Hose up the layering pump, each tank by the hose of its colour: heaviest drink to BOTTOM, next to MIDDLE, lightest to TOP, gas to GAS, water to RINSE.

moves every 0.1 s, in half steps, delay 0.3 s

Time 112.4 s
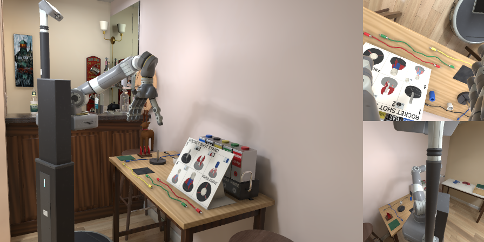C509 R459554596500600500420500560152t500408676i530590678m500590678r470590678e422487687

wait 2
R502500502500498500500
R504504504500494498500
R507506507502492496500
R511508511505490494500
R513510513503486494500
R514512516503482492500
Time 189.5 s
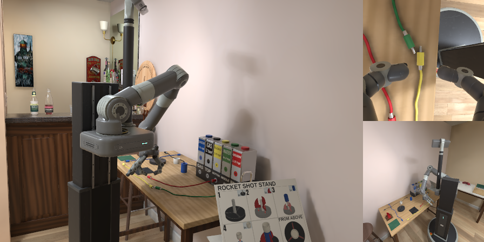C509 R464641633514590459414491450040t500467658i530625657m500530660r470624657e495502616

R500502500t500505500m500496500
R502526496t500506500m500495500
R502552494m500495500
R500560496498498500500t500504500m500495500e509554520
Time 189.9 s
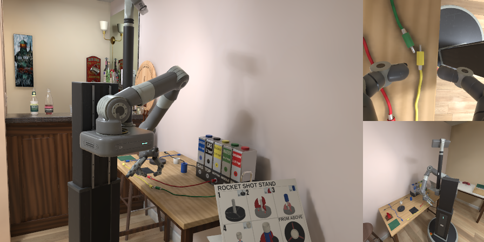C509 R463642633514591460414491450040t500467658i530625657m500530660r470624657e495502616

R500552498m500495500
R500538498t500502500m500495500
R500522498t500503500m500495500
R500508500t500504500m500495500
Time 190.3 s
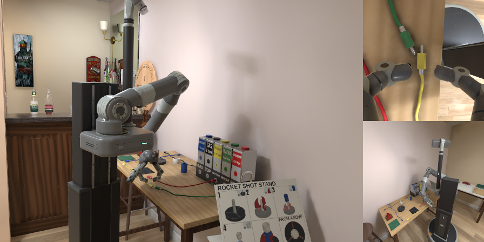C509 R464652632514590459414490449028t500473658i530625657m500524660r470624657e496512620

R498504500m500495500
Rt500503501m500495500
Rt500503501m500495500
Rt500503501m500495500
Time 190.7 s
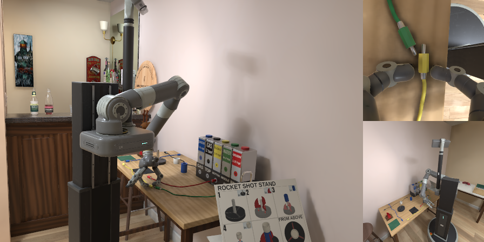C509 R464656632515590460414491449020t500476657i530625657m500519660r470624657e496514621

Rt500504501m500495500
Rt500504501m500500499
Rt500505498i500497502m500491495r500498502
Rt500511494i500494505m500481487r500494505
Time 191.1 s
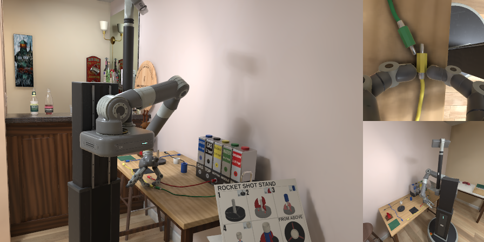C509 R464656633515590460414491449012t500478657i530625657m500514660r470624657e496514621

Rt500516490i500493506m500471480r500493506
Ri500492506m500473481r500493506
Rt500517490i500492506m500471481r500492506
R498500498i500492506r500492506
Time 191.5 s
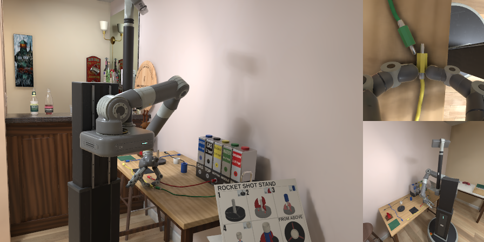C509 R464656633515590460414491449009t500480657i530621660m500512659r470621660e496514621

R500480500496498498500i500492505r500492506
R504454504490496497500i500492505r500492505
R519428511482484493500t500516490i500492505m500474482
R535410518473474489500t500518489i500492505m500472479r500497502e463456516
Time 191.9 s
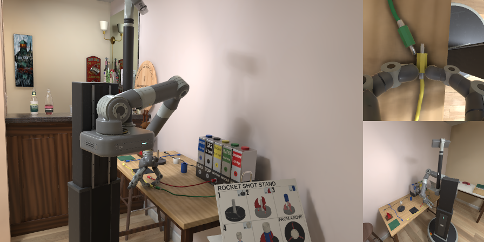C509 R464656632515590459415491449008t500481658i530612667m500512660r470612667e496513621

R547410523469464488500i500492505r500496502e459466520
R558422527469458488500i500493504r500496502e455474527
R568436526471454488500r500497501e461482524
R576446526473450487500r500497501e475490515
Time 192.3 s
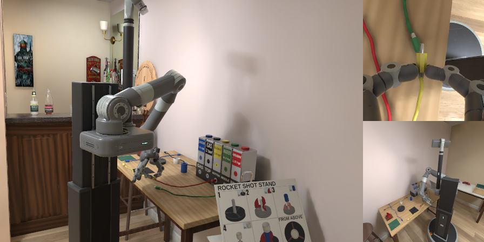C509 R470639635527582450422488438008t500481658i530603673m500512661r470606671e489503623

R583464523477446491500r500496502e496498502
R589482521480444499500i500499500r500495503e519504487
R593502519482446505500r500495502e540516472
R593518517484446509500e554524461
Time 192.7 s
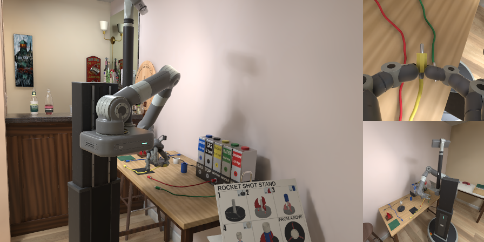C509 R486626641551569449448478418008t500481658i530598676m500512661r470601673e484500625

R591530513484446509500i500498501e560530455
R587536511484446509500r500499500e561536450
R583544509484446507500
R581550510484446505500
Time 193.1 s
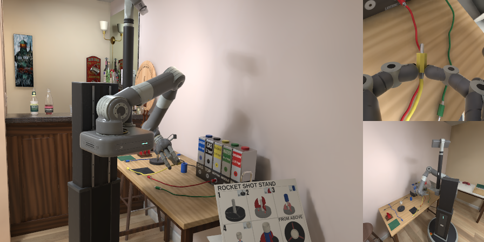C509 R506627646566566464485465408008t500481658i530596676m500512661r470595676e495505618

R577558512486448503500
R575564516490454501500
R563562518494468500500e534556466
R547552517498482500500e523550479
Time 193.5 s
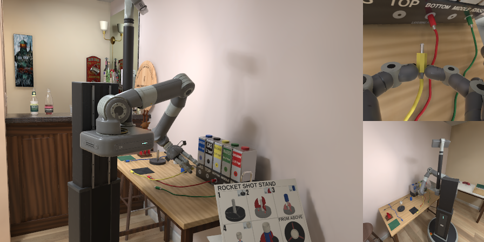C509 R525637649573566483523452415008t500481658i530595677m500512661r470595676e507515608

R527530511500492500500
hold
Rt500517490m500473481r500499501
R500500500502498500500t500513492i500498501m500478485r500497502
